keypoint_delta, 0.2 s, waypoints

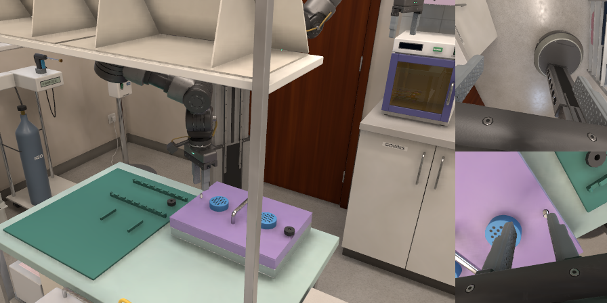R -73 626 1084, 0 100 -1, -58 1 81, 39. L 631 249 1520, 0 100 0, -83 0 -56, 110. Base. Camera 760, 1 43 90, 100 -1 0

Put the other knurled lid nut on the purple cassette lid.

R415507554518501525480500480 L500500500 B500500500
